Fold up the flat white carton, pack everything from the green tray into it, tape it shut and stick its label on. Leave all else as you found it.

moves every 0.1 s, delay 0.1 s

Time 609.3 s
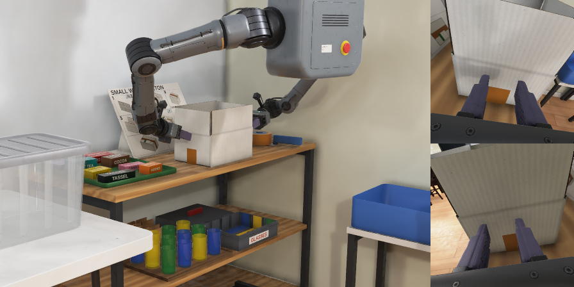C511 R532616922436525427425499566040e623538927 L469614858555542572580497440040e442530745

R540476466491516506500e573484489 L475469449475494514500
R537481462490518508500e574499478 L472479442473493515500
R532482461489521509500e565504473 L471483438472492515500
R524479464488524510500 L470483437472492515500
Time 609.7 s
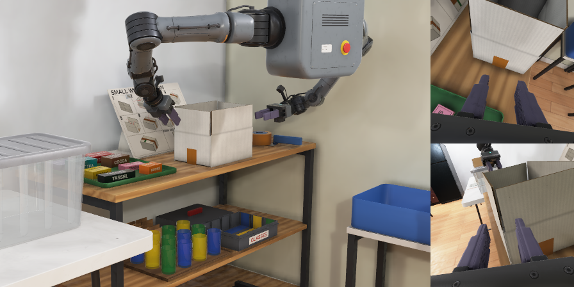C511 R549605907417509444444503583040e654535919 L458602835536576554587494451040e447517727

R501474474486527511500 L470483437471493515500
R480472486485527511500 L471483440473493514500
R482481494490518508500 L478487457480495510500
R494494498 L487493474488497506500
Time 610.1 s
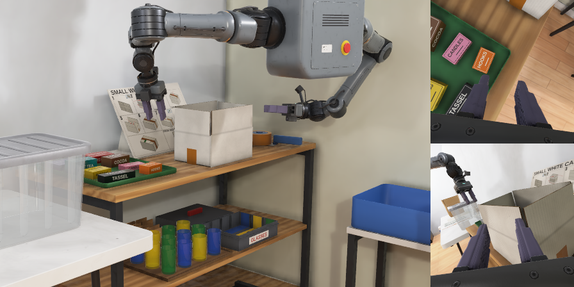C511 R547595897403488480478516596040e660541914 L445594809513597523593496464040e449514722

L493496484492498504500
L493495485493498504500
L493495485493498504500
L493496485493498504500e500492503
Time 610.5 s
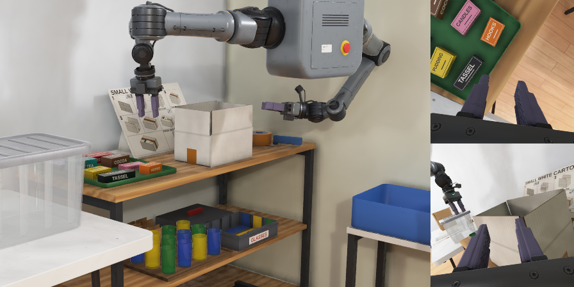C511 R547594897402486483481516597040e659541914 L442592801506599511594498467040e449514723

L493496486493498504500e499489503
L493495485493498503500e500484504
L495496488495499502500e500487504
Le500495500
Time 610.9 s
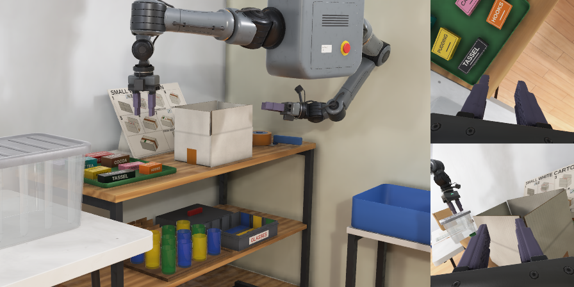C511 R547594897402486483481516597040e659541914 L439590795501600501595500470040e449508724

hold
hold
hold
L500500500
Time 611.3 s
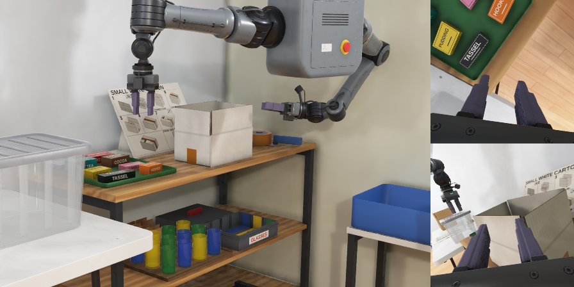C511 R547594897402486483481516597040e659541914 L439590794500600500595500470040e449508724

hold
hold
L500500501
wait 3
B499503495
B498512483
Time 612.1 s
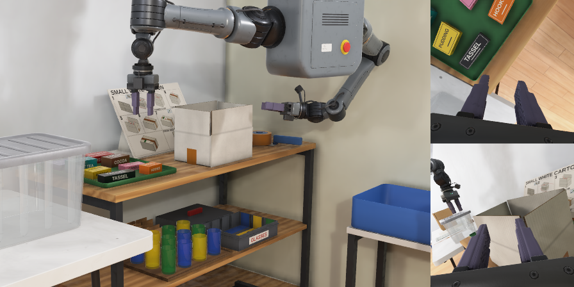C511 R547594897402486483481516597040e659541913 L439590794500600500595500470040e449508724

B498525467
B497536452
R498500499 B497544441
B497549435
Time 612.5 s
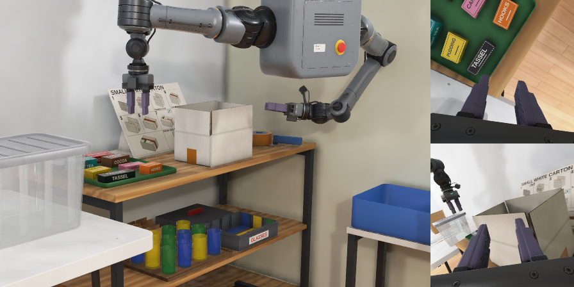C511 R550594891401486494492516598040e664541891 L431590802500600500591500459040e430508732

B496550433
B496547437
B497541445
B498532456
